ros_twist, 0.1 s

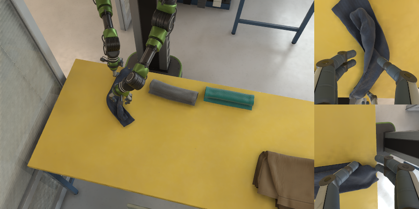R 362 -80 826, -31 0 -95, -95 0 31, 36, tips 0 -27 146, 12 26 146, -12 26 147. L 590 8 866, 0 -15 -99, 23 -96 15, 46, tips 0 32 146, 12 -31 147, -12 -30 147. Base. Camera 1323 444 2328, -45 -14 -88, -24 97 -3

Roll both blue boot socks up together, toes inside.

right_twist: {linear: {x: 0.000, y: 0.000, z: 0.000}, angular: {x: 0.00, y: 0.00, z: 0.00}}
right_gripper: {position: 0.038}
right_thumb: {thumb_x: 0.000, thumb_y: 0.000, thumb_z: 0.000}
right_index: {index_x: 0.000, index_y: 0.000, index_z: 0.000}
right_middle: {middle_x: 0.000, middle_y: 0.000, middle_z: 0.000}
left_twist: {linear: {x: 0.017, y: -0.017, z: -0.085}, angular: {x: 0.11, y: 0.07, z: 0.16}}
left_gripper: {position: 0.046}
left_thumb: {thumb_x: 0.000, thumb_y: 0.000, thumb_z: 0.000}
left_index: {index_x: 0.000, index_y: 0.000, index_z: 0.000}
left_middle: {middle_x: 0.000, middle_y: 0.000, middle_z: 0.000}
cmd_vel: {linear: {x: 0.000, y: 0.000}, angular: {z: 0.00}}
